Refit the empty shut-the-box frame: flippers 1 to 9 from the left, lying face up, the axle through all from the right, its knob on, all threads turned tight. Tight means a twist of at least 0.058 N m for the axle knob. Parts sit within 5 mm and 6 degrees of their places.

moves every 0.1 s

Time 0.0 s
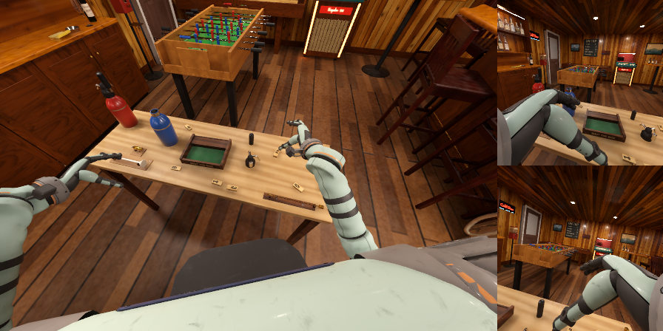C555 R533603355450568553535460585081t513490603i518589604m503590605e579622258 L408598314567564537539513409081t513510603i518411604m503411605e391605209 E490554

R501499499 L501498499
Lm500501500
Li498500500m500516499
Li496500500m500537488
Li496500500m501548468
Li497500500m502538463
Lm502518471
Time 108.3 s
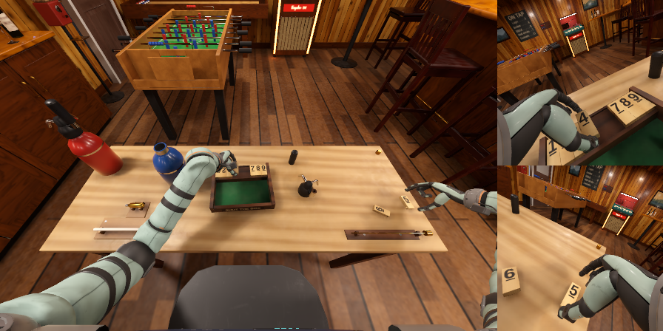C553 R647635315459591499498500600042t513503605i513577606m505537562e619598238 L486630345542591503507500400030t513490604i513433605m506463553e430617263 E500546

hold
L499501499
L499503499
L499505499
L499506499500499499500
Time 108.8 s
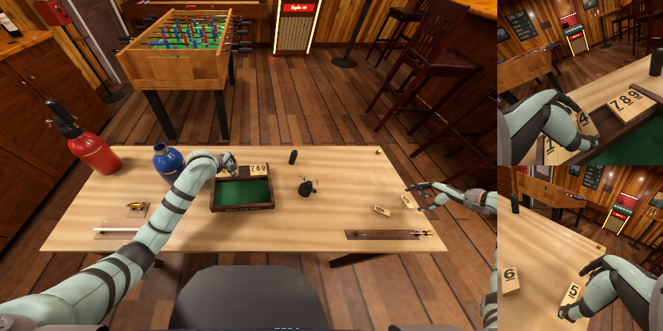C553 R647635315459591499498500600042t513503605i513577606m505537562e619598238 L486633345542591503507500400030t513490604i513433605m506463553e429617263 E500546

L499506500
L499504500
L497502499
L495500498t501491499i500509499m500500499
Lt500497500i500503500m500500499
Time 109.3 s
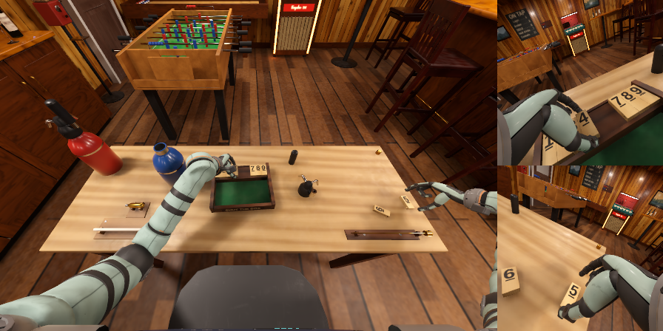C553 R647635315459591499498500600042t513503605i513577606m505537562e619598238 L485635345542591503508500400030t513490604i513433605m506463553e429618261 E500546

L498499499t500501500i500499500m500500501
L499500499t500501500i500499500m500500501
Lt500502500i500498500
L499499498t500502500i500498500
L499499497t500504500i500496500
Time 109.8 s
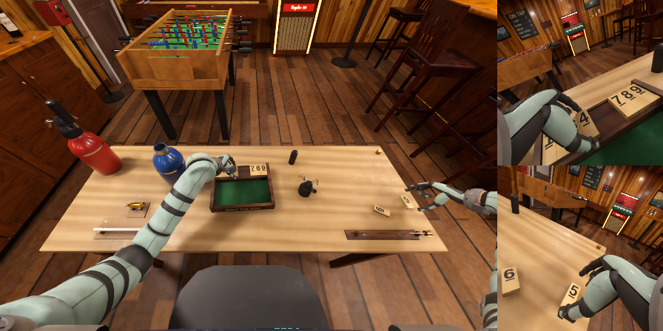C553 R647635315459591499498500600042t513503605i513577606m505537562e619598238 L485635345542591503508500400034t513493604i513430605m506463554e429618261 E500546

L499499496
L500498496t500502500m500501503
L500498497m500500505
Lm500500505
L499498498m500500505
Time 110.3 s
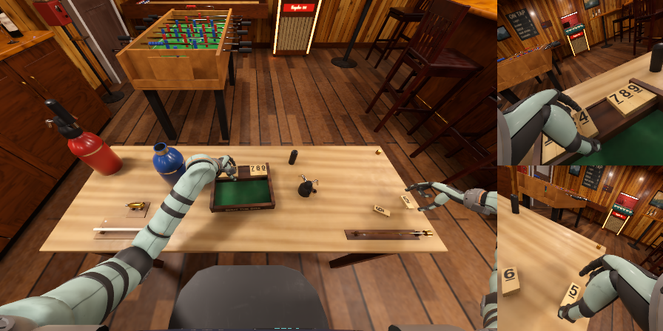C553 R647635315459591499498500600042t513503605i513577606m505537562e619598238 L485635344542591503508500400038t513496604i513427605m506463558e429618260 E500546

hold
hold
L499497501500500501500
R500497499 L500495503
L500489502
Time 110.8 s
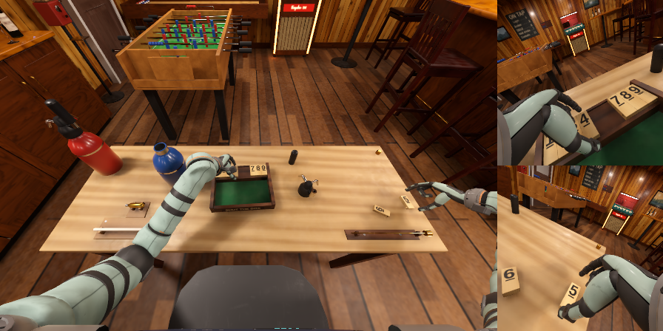C553 R647634315459591499498500600042t513503605i513577606m505537562e619597238 L485634345541591503508500400038t513496604i513426605m505463561e429618261 E500546

R499498500500501500500 L499483500501500500500m500500501
R499498499 L499485499t500499500
L499489498
L497486496500502500500
L493483491500504500500
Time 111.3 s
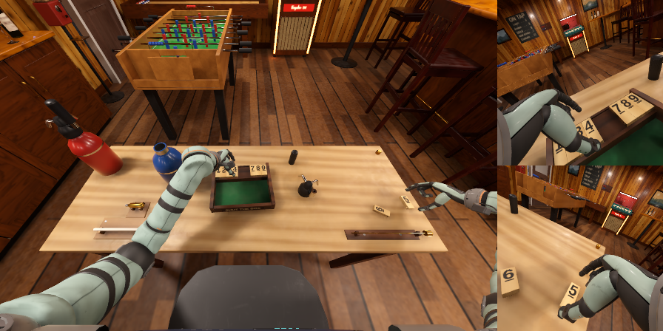C553 R647634315459591499499500600042t513503605i513577606m505537562e619597238 L485627344541591503507501400038t513495604i513427605m505463562e429617263 E500546

L483485475500509500500
L473490458500514500500
R499497499 L467495449500518500500
L465498446499519500500
L465499446499520500500
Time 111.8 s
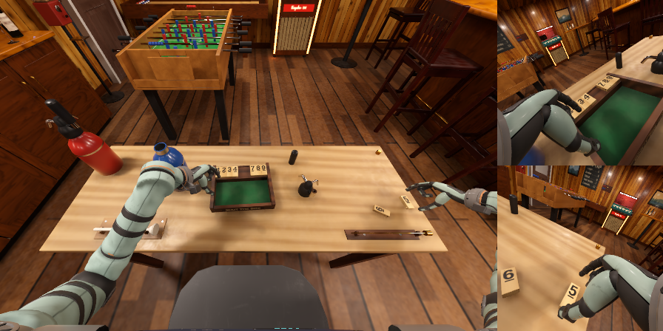C553 R647634316459591499498500600042t513503605i513577606m505537562e620597239 L469623319540591492477501403038t513495604i513427605m505463562e411617248 E500546

L468499448499519499500
L475499459499515499500
L482499472499511500500e481491478
L490500486e491495489
hold
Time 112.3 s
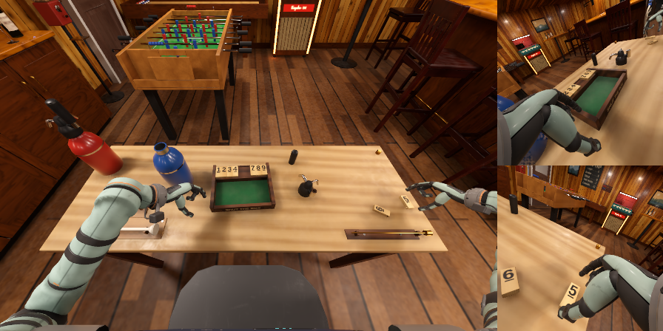C553 R647634316459591499499500600042t513503605i513577606m505537562e620597239 L460623303538591483458501409038t513495604i513427605m505463562e396612233 E500546

L499499499
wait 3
L499499499
hold
hold
R499502499
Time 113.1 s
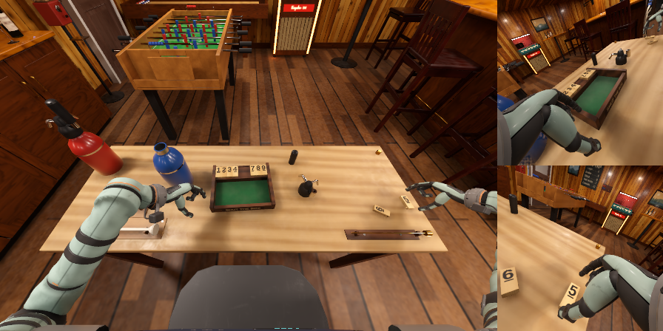C553 R647634316459591499499500600042t513503605i513577606m505537562e620597239 L460623303538591483458500409038t513495604i513427605m505463562e396612233 E500546

R499507499500499500500 L499499499
R499511500
R499513500500499500500
R499511500500499500500
R499507500500499500500t500502500i500498500
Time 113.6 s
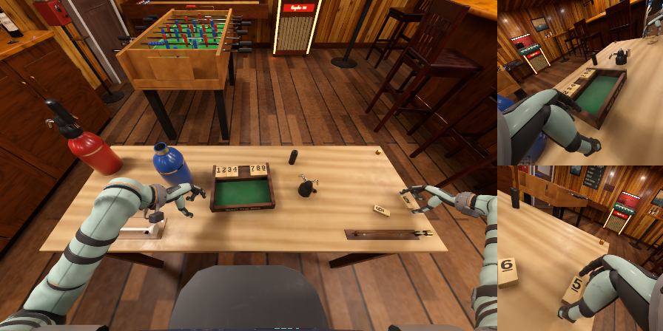C553 R647641316458591498497500600042t513503605i513577606m505537562e618598241 L460623303538591483458500409038t513495604i513427605m505463562e396612232 E500546

R499503500t500505500i500496500
R499499500
R500498501i500496500
R500498501t500503500i500496500
Rt500503500i500496500
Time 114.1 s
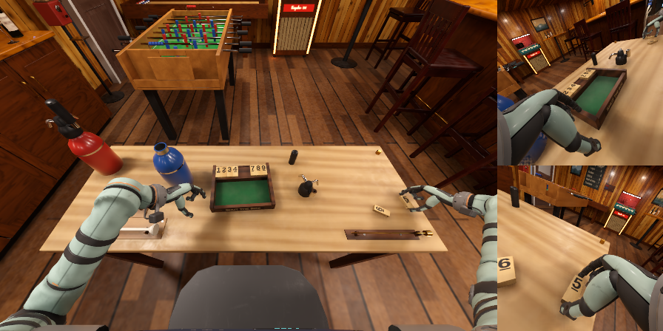C553 R647642317458591498496500600034t513507605i513572606m505537562e618598243 L460623303538591483458500409038t513495604i513427605m505463562e396612232 E500546

Rt500503500i500496500
Rt500504500i500496500
Rt500501500i500499500
Rt500505500i500495500m500500499
Rt500509499i500491499m500500497
Rt501511499i501489499
R499496499t501512499i501488499m500500497
R499493499m500500497
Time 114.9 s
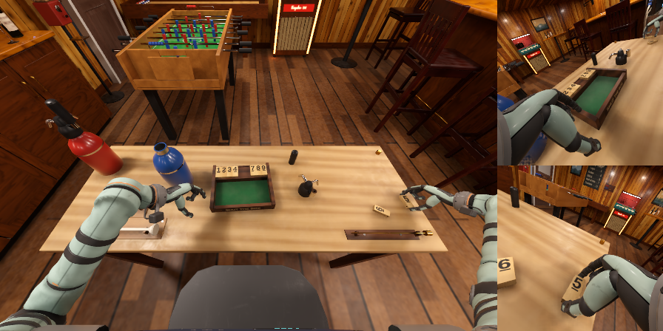C553 R647642317458591498496500600030t513510604i513568605m505537559e618598243 L460623303538591483458500409038t513495604i513427605m505463562e396612232 E500546

R499489499
R499486499m500500497
R499487499
R499488499
R499478499m500500498
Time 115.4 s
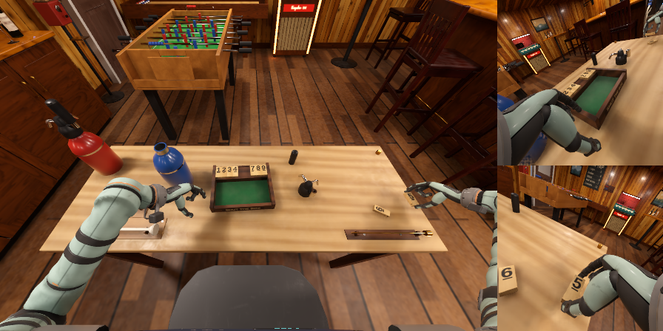C553 R647635317458591498496500600030t513510605i513568606m505537555e619597241 L460623303538591483458500409038t513495604i513427605m505463562e396612232 E500546

R498466500
R492456501
R485452501t500512499m500501498e508491491
R473458504
R460468507
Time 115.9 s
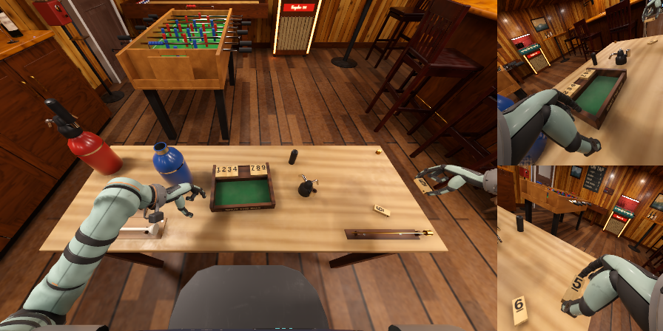C553 R640614318459591498496500600030t513510605i513568606m505538553e624592236 L460623303538591483458500409038t513495604i513427605m505463562e396611233 E500546

R448481509501499501500
R439492511e492512497
R435497512e489515502
R433498513500499501500e489514507
R432498513e489512512
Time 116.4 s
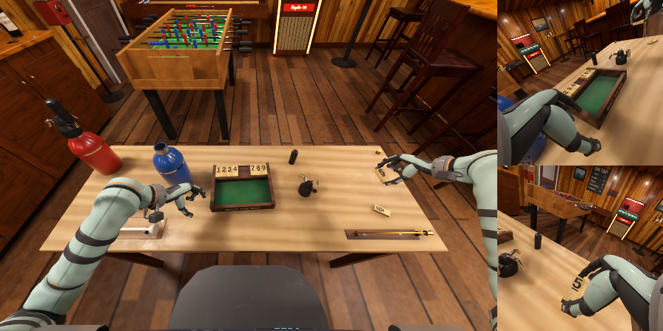C553 R604610325459591498495501600030t513510605i513568606m505538552e620597235 L460623303538591483458500409038t513495604i513427605m505463562e396611233 E500546

R432499513e488512516
R432499513e486512521
R432498513e483512526
R432498513501499501500e480512530
R432499513e477512534
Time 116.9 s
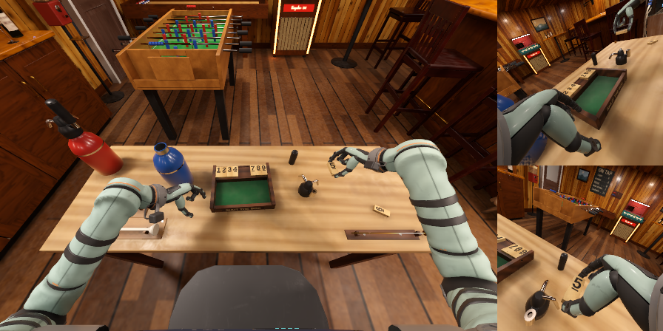C553 R567610332459591498494500600030t513510605i513568606m505538552e612604247 L460623303538591483458500409038t513495604i513427605m505463562e396611232 E500546

R432499513e472511537
R432498513e467510538
R432498513e462508537
R432498513500499500500e457507536
R432498513
